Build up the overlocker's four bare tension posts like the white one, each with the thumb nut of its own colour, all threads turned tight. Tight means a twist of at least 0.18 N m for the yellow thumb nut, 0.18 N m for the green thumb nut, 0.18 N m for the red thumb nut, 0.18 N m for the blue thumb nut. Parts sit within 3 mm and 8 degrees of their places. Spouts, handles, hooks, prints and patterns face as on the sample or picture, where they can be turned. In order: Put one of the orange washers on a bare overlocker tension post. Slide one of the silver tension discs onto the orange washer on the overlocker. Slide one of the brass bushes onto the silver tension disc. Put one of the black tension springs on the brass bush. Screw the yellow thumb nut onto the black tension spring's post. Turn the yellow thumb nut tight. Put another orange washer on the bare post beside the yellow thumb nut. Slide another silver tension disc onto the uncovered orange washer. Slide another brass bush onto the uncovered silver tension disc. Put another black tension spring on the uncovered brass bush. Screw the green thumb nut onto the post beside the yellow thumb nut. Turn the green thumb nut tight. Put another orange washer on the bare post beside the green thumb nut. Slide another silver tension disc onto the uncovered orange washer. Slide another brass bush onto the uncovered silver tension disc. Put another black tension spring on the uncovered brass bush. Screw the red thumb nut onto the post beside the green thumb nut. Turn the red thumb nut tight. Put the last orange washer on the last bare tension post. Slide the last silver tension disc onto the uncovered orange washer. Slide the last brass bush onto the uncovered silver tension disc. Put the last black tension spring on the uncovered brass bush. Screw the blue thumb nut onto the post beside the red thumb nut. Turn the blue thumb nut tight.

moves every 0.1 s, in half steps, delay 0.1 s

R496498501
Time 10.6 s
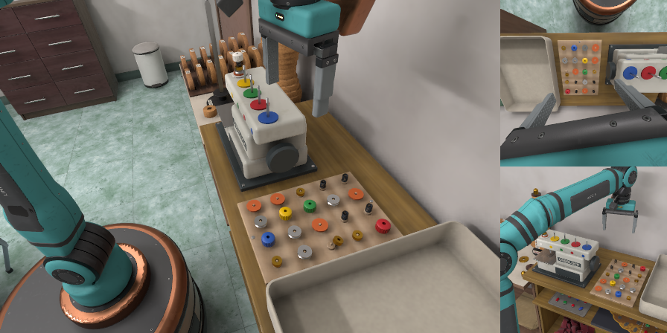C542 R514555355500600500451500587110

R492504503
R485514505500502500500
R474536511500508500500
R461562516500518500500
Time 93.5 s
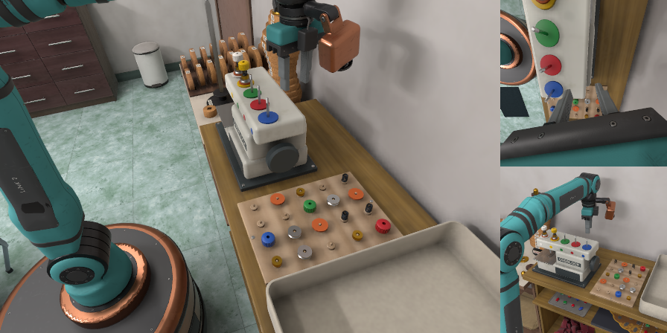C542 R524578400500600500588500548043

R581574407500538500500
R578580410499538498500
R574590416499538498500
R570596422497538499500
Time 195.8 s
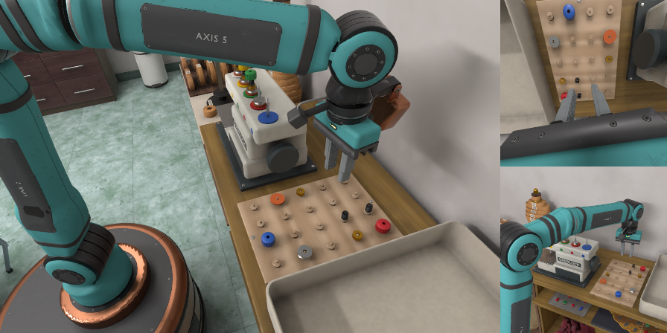C542 R537602353499600500456499590029

R546602428499492498500
R540598439499494498500
R527582456
R515560476
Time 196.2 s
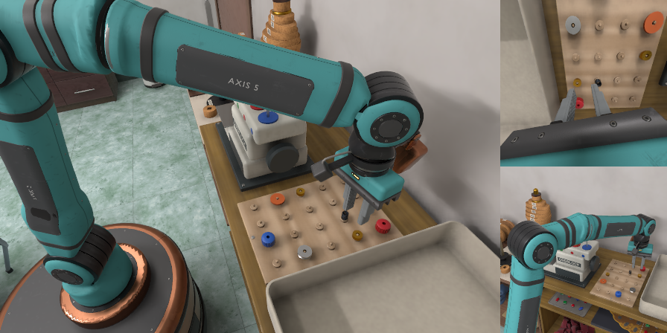C542 R544619342500600501453499588029

R505532490
R501514496
hold
hold
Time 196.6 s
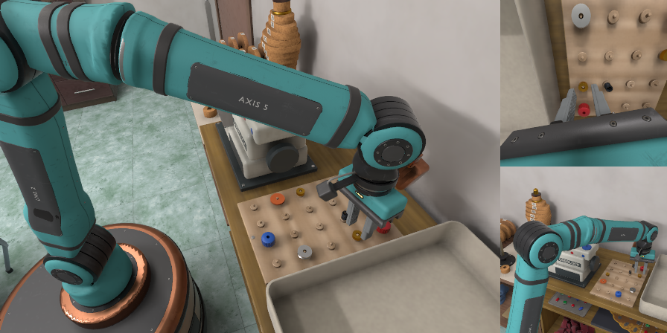C542 R545623341500600500452500588029

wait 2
R498502501
R498508501
R498518501
R498524501
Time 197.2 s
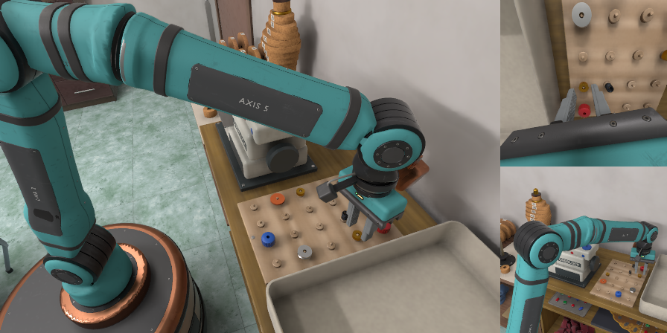C542 R545624340500600500452500588029

R498524501
R498518501
hold
R498502501
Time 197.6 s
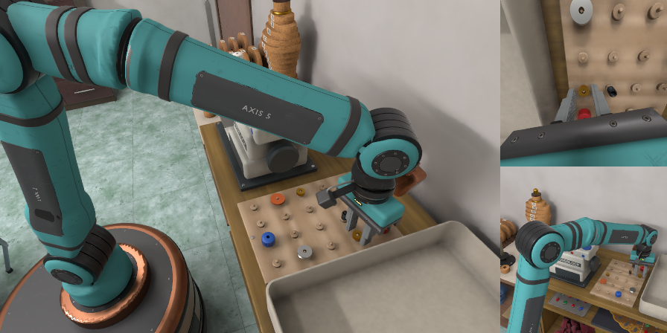C542 R545628340500600500452500588029

hold
R498498501500498500471
hold
hold
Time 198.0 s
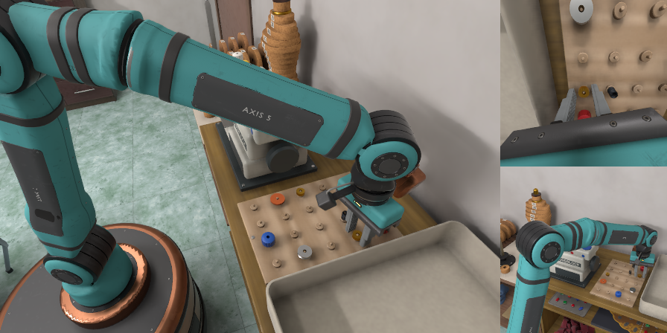C542 R545629341500600500452500588018

hold
R498494501
R498484501
R497468503500502500500
R488440515
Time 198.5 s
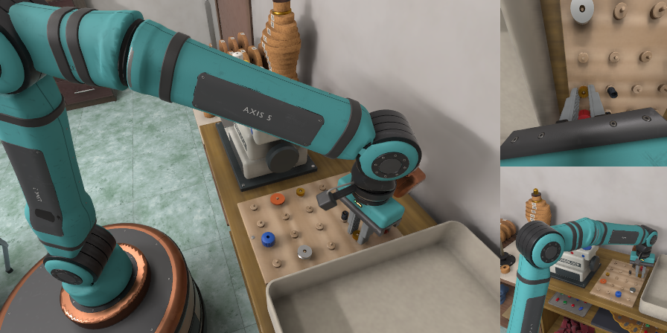C542 R546628341500600500452500587018

R479414529500504500500
R466396546500504500500
R457388558500506500500
R450388569500508500500
